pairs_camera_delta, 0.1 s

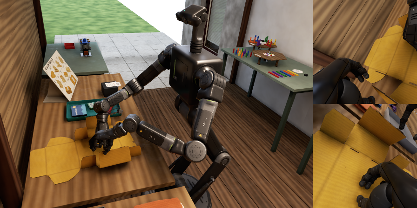R -282 235 1428, -5 87 48, 19 48 -85, 19, tips 15 30 124, 24 63 125, 6 65 125, -10 41 65, -21 39 58. L -267 219 1200, -32 90 30, 93 35 -6, 40, tips 15 -19 125, 24 -74 125, 6 -74 125, -10 -40 66, -21 -39 59. Base. Camera 1728, 5 -87 -48

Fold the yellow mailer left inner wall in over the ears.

R: position x=+1 y=+8 z=+7 rotation rx=+0.1 ry=+0.0 rz=-0.1 grip=+4 thumb thumb_x=+1 thumb_y=-2 thumb_z=+0 index index_x=+0 index_y=+2 index_z=+1 middle middle_x=+0 middle_y=+0 middle_z=+0 ring ring_x=+0 ring_y=+0 ring_z=+0 little little_x=+0 little_y=+0 little_z=+0 | L: position x=-28 y=-3 z=+6 rotation rx=-4.4 ry=+10.7 rz=+5.0 grip=+1 thumb thumb_x=+0 thumb_y=+0 thumb_z=+0 index index_x=+0 index_y=+0 index_z=+0 middle middle_x=+0 middle_y=+0 middle_z=+0 ring ring_x=+0 ring_y=-1 ring_z=-1 little little_x=+0 little_y=+0 little_z=+0 | base forward=+0 left=+0 turn_left=+0.0
